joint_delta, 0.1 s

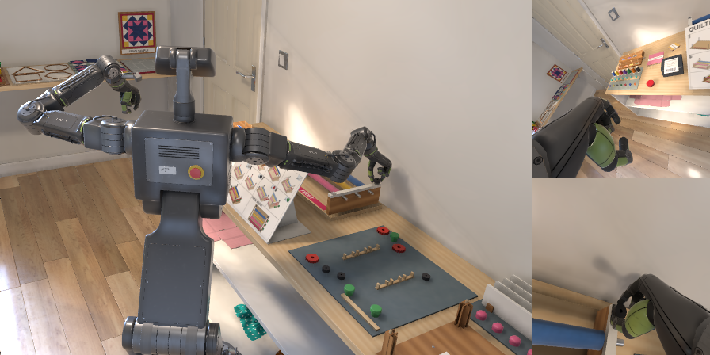R joints 43 63 -29 57 32 -73 60, 475 -700 928, -1 0 -100, 28 -96 0, 12, tips 15 27 125, 16 64 125, 7 45 69, -10 42 62, -21 40 56. L joints 83 73 -49 126 86 -89 36, 400 267 1168, 0 -1 -100, -96 27 0, 16, tips 17 -26 107, 17 -69 108, 6 -44 74, -10 -40 66, -22 -39 60. Torso joints 460. Base. Camera -1476 -281 1857, 90 1 -44, 4 -100 6

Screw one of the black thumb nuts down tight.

R500501500501500499500505t501496500i499505500m500500500l500500500 L500500500500500500500501t500500500i500500500m500500500r500501500l501500500 B500500500
